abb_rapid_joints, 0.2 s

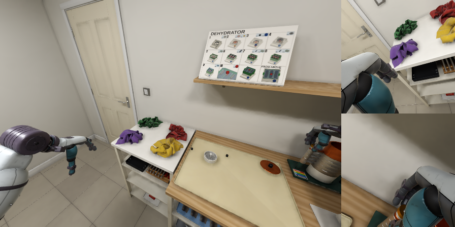R joints 59 55 -26 72 49 -69 15, 804 -642 219, 4 -2 -100, 97 -26 4, 35, tips 22 32 153, 33 84 154, 10 92 156. L joints -9 46 43 131 53 -91 15, 419 552 211, 0 0 -100, -98 -18 0, 119, tips 21 14 152, 30 -130 154, 6 -130 154. Torso joints 555. Base. Camera 136 23 684, 86 22 -47, 25 -97 0
T_ROB_R: MoveAbsJ [58.6,55.2,-26.2,72.4,49.0,-69.4,14.7], vmax, fine, tool0;
T_ROB_R: g_MoveTo 35.3;
T_ROB_R: Set_thumb [22.1,32.4,153.0];
T_ROB_R: Set_index [33.3,84.2,154.3];
T_ROB_R: Set_middle [9.8,92.0,155.8];
T_ROB_L: MoveAbsJ [-9.3,45.9,43.0,131.3,53.0,-91.1,14.7], vmax, fine, tool0;
T_ROB_L: g_MoveTo 119.0;
T_ROB_L: Set_thumb [21.4,13.5,151.9];
T_ROB_L: Set_index [29.9,-129.6,153.6];
T_ROB_L: Set_middle [5.8,-130.1,154.5];
Set_torso [555.2];
Set_base [0.0,0.0,0.0];

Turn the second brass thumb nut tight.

T_ROB_R: MoveAbsJ [58.3,56.1,-25.4,70.7,50.5,-68.9,12.6], vmax, fine, tool0;
T_ROB_R: g_MoveTo 32.2;
T_ROB_R: Set_thumb [21.6,32.3,152.9];
T_ROB_R: Set_index [33.3,83.6,153.7];
T_ROB_R: Set_middle [8.8,83.0,153.8];
T_ROB_L: MoveAbsJ [-9.3,45.9,43.0,131.5,53.0,-91.2,14.7], vmax, fine, tool0;
